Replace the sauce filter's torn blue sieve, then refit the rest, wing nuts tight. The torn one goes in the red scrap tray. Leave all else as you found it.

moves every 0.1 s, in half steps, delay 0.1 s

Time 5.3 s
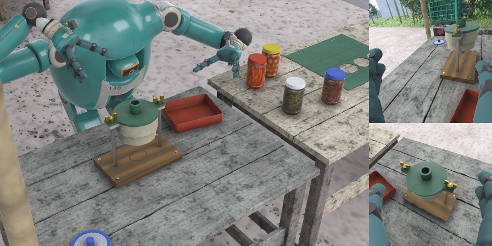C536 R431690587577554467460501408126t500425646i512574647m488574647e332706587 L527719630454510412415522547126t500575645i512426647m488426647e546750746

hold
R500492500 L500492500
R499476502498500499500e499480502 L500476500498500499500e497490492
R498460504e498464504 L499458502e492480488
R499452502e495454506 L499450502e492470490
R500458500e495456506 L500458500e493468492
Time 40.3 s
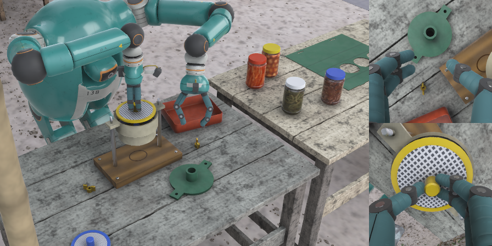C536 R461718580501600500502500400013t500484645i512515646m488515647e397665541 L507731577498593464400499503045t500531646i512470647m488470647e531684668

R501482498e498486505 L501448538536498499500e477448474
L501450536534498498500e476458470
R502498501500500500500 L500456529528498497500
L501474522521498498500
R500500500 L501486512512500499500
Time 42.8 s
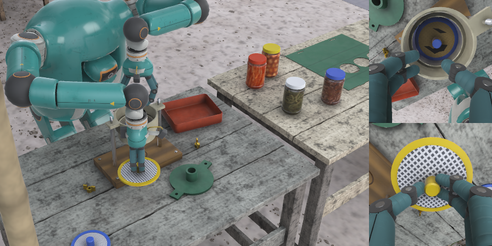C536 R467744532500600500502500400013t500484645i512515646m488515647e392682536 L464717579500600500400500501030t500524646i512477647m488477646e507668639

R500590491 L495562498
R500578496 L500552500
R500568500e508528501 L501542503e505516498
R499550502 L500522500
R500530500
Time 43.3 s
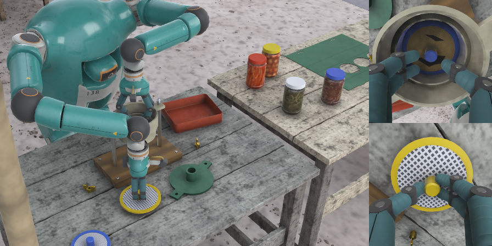C536 R467766530500600500502500400013t500484645i512515646m488515647e394693535 L461732579500600500400500501030t500524646i512477647m488477646e508676637

R500514500 L500500500
hold
R500504500
hold
Rt500504499i500498500m500497499 L500502500t500496500i500505500m500504500
R500502500t500501500i500499500m500499500 L498512499t500495500m500505500
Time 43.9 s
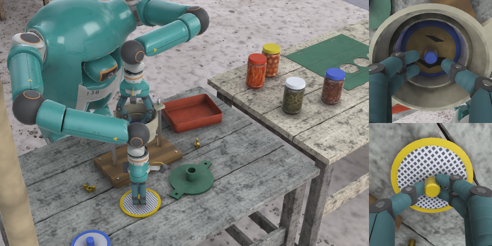C536 R467771530500600500502500400013t500485645i512515646m488515647e394695535 L461733579500600500400500501030t500524646i512477647m488477646e508676637

Rt500499500i500501500m500501500 L496524498t500495500i500505500
R500500500t500498500i500502500m500502500 L498526499t500495500i500505500m500505500
R500498500t500497500i500504500m500503500 L500522500t500495500i500505500m500505500
R500488500t500496500i500505500m500504500 L500514500t500495500i500505500m500505500
R500478500t500489500i500511500m500511500 Lt500499500i500506500m500505500
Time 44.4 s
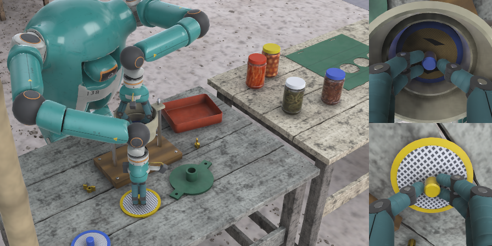C536 R467771530500600500502500400017t500483645i512516646m488517647e394695535 L461738579500600500400500501018t500518646i512483647m488483646e508679636

R500464500 Lt500497499i500502499m500502499
R498452495 L500500500t500494497i500504498m500503498
R482450477 L500488500
R464458453 L500472500t500493498i500505499m500504499
R448474430e459482493 L501452498i500505498m500505499
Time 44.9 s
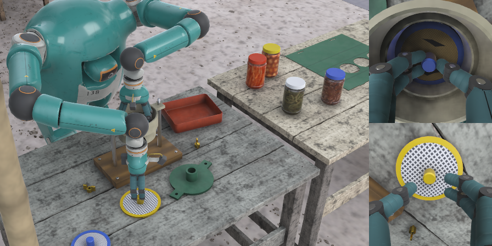C536 R465761528500600500502500400039t500472645i512527646m488528647e392690535 L461738579500600500400500501014t500515645i512485647m488485646e508679636

R440492420e457490494 L501436498
R437500417e459498494 L500420500
R434502413e465502495 L500412500
R434500413 L500428500
R437502417 L498452499
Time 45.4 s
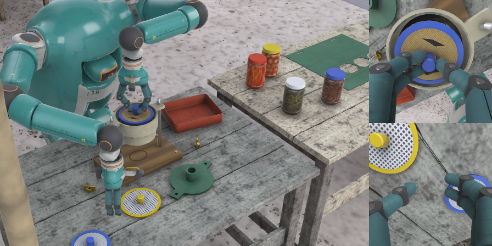C536 R450758506500600500502500400039t500471645i512528646m488528647e380688533 L461720578500600500400500501013t500515646i512485647m488485647e506669638

R440504420 L500476500
R447508428
R467520457
R489532486
R500524500
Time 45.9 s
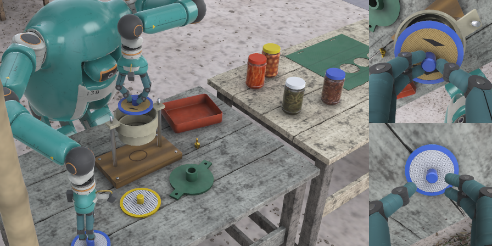C536 R436759487501600500502500400039t500471645i512528646m488528647e377691532 L461713579500600500400500501013t500515646i512485647m488485647e505666638

hold
hold
R500500500
R500502500t500504500i500496500m500495500 L500498500
R499512502t500505500i500495500 L504482506
R501522503t500505500m500495500 L511466518
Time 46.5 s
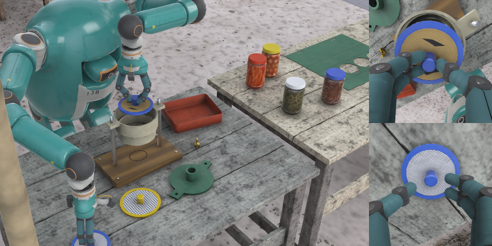C536 R435763487500600500502500400039t500471645i512528646m488528647e377693532 L461713578500600500400500501013t500515646i512485647m488485647e505666638

R501526503t500505500i500495500m500495500 L532472545
R501524503t500505500i500495500m500495500 L551488571e558492561
R499518502t500505500i500495500m500495500 L561498584e567498576
R500512500t500505500i500495500m500495500e507500499 L560500586e560500582
Rt500505500i500495500m500495500 L560504586
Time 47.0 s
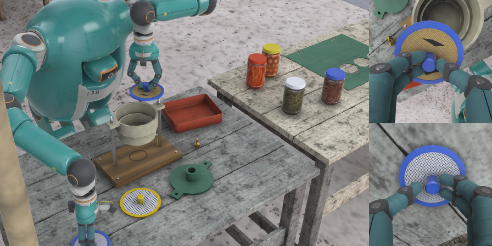C536 R435769488500600500502500400022t500480645i512519646m488519647e377695532 L471708593500600499400500501013t500515646i512485647m488485647e516664651

Rt500505500i500495500m500495500 L561508584
Rt500502500i500495500m500494500 L559524584
R500502500i500499499m500498499 L556540580
Rt500505498i500497499m500496498 L549556571
R500498500t500507498m500496498 L543570561
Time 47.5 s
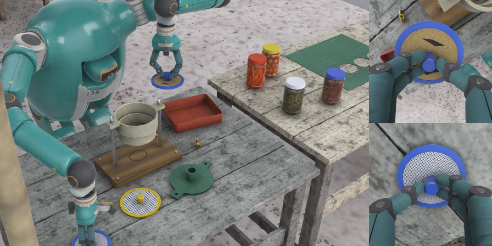C536 R435770487500600500502500400015t500483646i512515647m488515647e378695532 L486713616500600499400500501013t500515646i512485647m488485647e529668675

R500484500i500496499 L539580555
R500464500t500506498m500495499 L538582552
R500446500m500495498 L537584554e511528573
R500438500 L535582553
R500448500502500501500 L536582551
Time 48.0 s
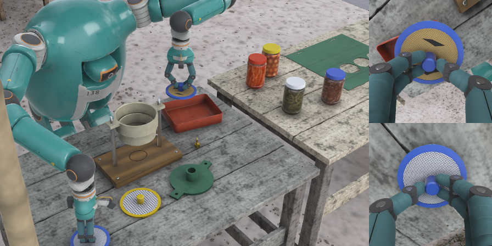C536 R435763487500600499502499400013t500485646i512515647m488516647e377692532 L497735632500600500400500501013t500515646i512485647m488485647e535678696

R500464500 L535584549
R500480500 L530584540
L522584530
L510580516
L504572506
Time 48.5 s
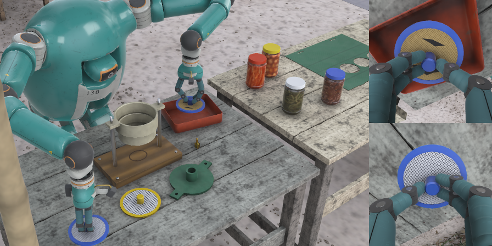C536 R435754488500600500502500400013t500485646i512515647m488515647e376688533 L505755643500600500400500501013t500515646i512485647m488485647e535686711

L500552500
L500534500
hold
L499504502
hold
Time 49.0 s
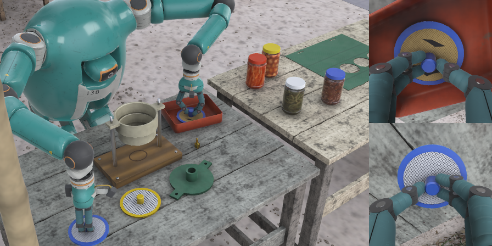C536 R435755488500600500502500400013t500485646i512515647m488515647e376688533 L506770644500600500400500501013t500515646i512486646m488485646e535692710

hold
R507486519 L500502500t500495499i500503500m500504499
R513468539 L500500500t500498500i500501500m500501500
R518448558 Lt500501500i500499500m500499500
R522438573 L500498500t500502500i500498500m500498500
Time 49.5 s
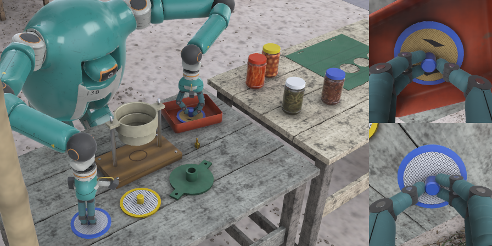C536 R437750493500600500502500400013t500485646i512515647m488515647e375686533 L506770644501600500400501501014t500516646i512485647m488485647e535692710

R525430581500500500500e482462505 L500490500t500503500i500497500m500497500
R527430582e492460507 L500480500t500504500i500496500m500496500e500482504
R526430584 L499462502t500512500i500488500m500488500
R526428584 L501448494497500501500t500516500i500485500m500485500
R524436583 L500446471490500502500t500513499
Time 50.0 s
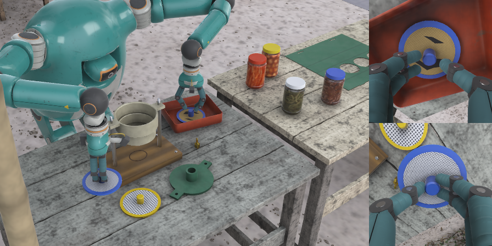C536 R443731515500600500502500400013t500485646i512515647m488515647e371677534 L506764644500600500400500501031t500525646i512477647m488476647e535689711

R527432582 L501448444481500503500
R527432582 L499468419473502501500
R526434584 L500492403466502502500
R528446589e528468511 L500504397463502503500
R530456595e536468512 L500504397463502503500e504524467
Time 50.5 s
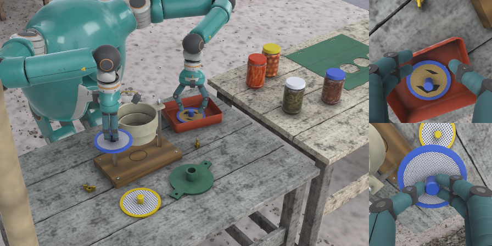C536 R449715536500600500502500400013t500485646i512515647m488515647e375669536 L506755627499598480400499502051t500535645i512467647m488467647e536688707

R531470602500500500500e543476513 L500504397464500501500e503526464
R532484604e549480513 L501504395462500501500e501532463
R534496605 L499506394462502502500
R533500603 L501504395462502502500
R527522591 L501506395462502502500
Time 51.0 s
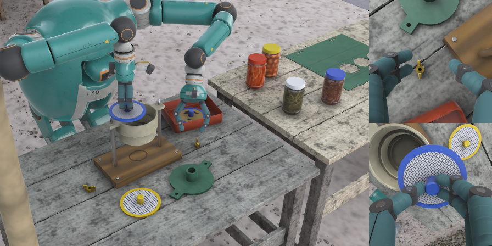C536 R458708567500600499502499400013t500485646i512515647m488515647e388663540 L507756595497584447400499504051t500535645i512467647m488467647e536696696

R521544571 L500506397462500501500
R511562538 L500510403462500501500
R504568511 L498518416464502501500e486558467
R500560500e500524491 L499528449473500501500
R500544500e496512494 L500532480482500501500
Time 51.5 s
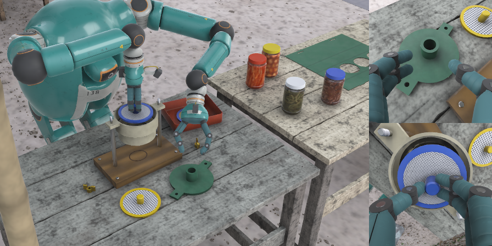C536 R461722579500600500502500400013t500485646i512515647m488515647e398666541 L507759570495563423400499506051t500535645i512467647m488467647e534711686

R499522502e495506496 L502520496489500500500
hold
R501500498 L500500500
hold
hold
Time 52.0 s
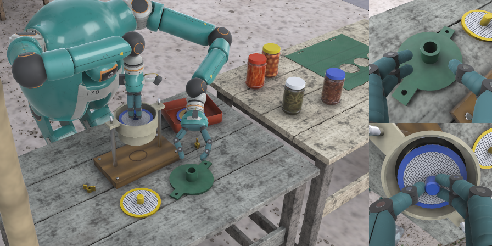C536 R461726579500600500502500400013t500485646i512515647m488515647e398668540 L507762569495558419400500506051t500535645i512467647m488467647e532717686

hold
R499512502501500498500
R498524504
R498534504501500498500
R499536502
R500536500
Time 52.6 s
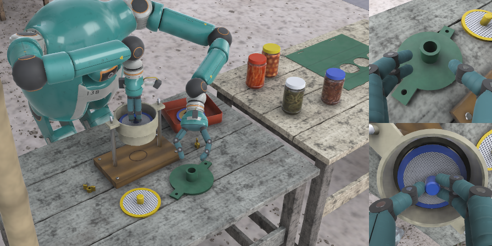C536 R461731580501600500502500400013t500485646i512515647m488515647e398671540 L507762569495558419400500506051t500535645i512467647m488467647e532717686

R500532500
R500526500
R500518500
R500510500
hold
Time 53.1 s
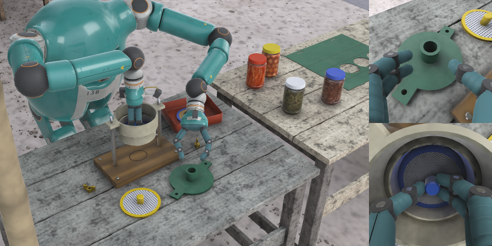C536 R461739580501600500502500400013t500485646i512515647m488515647e398675539 L507762569495558419400500506051t500535645i512467647m488467647e532717686

hold
R500500500t500503499i500498499m500498500 L499510487
Rt500499500i500499500m500499500 L499520473
R500498500t500498500i500502500m500501500 L498524466500498500500
R500496500t500497500i500503500m500503500 L500524467
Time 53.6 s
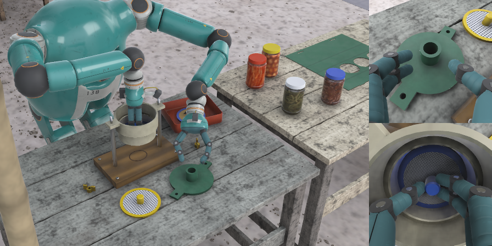C536 R461739580501600500502500400014t500485646i512515647m488516647e398675539 L507764567495558419400500506051t500535645i512467647m488467647e532719684

R500488500t500497500i500504500m500504500 L499524469
R500478500t500492500i500508500m500508500 L499520473
R500464500t500491500i500509500m500508500
R500448500 L500504496
R500424500e495460511 L500500500
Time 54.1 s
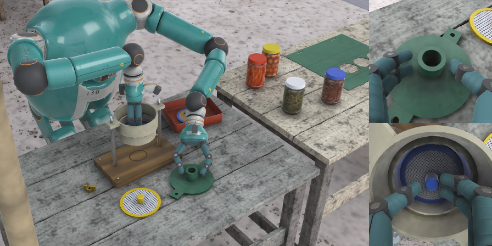C536 R461734580501600501502500400030t500476646i512523647m488523647e398673539 L507770559496558419400500505051t500535645i512467647m488467647e529723677

R501410494e490450513
R503426464e486468507
R507452431
R508482405
R510498395
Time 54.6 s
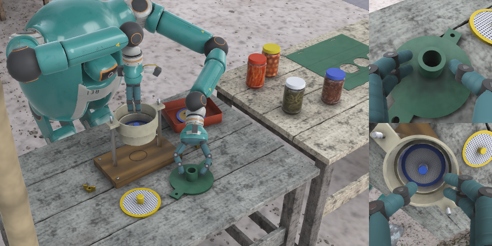C536 R462715572501600501502501400036t500473646i512526647m488526647e394665540 L507770559496558419400500505051t500535645i512467647m488467647e529723677

R509510392
R509522397497500501500
R508546409
R508570425
R505586441e504536491
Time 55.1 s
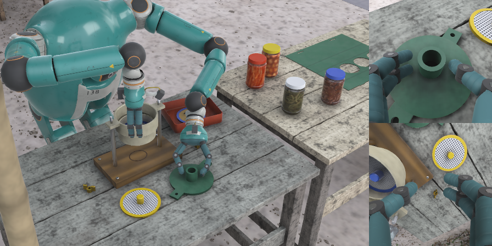C536 R465720545501600501502500400036t500473646i512526647m488526647e391671538 L507770559496558419400500505051t500535645i512467647m488467647e529723677

R504596451e506538492
R504600462500500500500e503542493
R502604470
R503600479
R500596485
